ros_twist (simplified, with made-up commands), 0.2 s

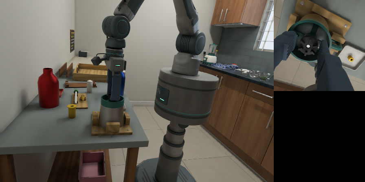R 502 202 950, -1 0 -100, 4 -100 0, 45. Base. Camera 633 806 1171, -35 -89 -31, -94 33 12

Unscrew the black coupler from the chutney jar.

twist: {linear: {x: -0.037, y: 0.007, z: -0.002}, angular: {x: 0.01, y: -0.05, z: -1.69}}
gripper: {position: 0.045}
cmd_vel: {linear: {x: 0.000, y: 0.000}, angular: {z: 0.00}}
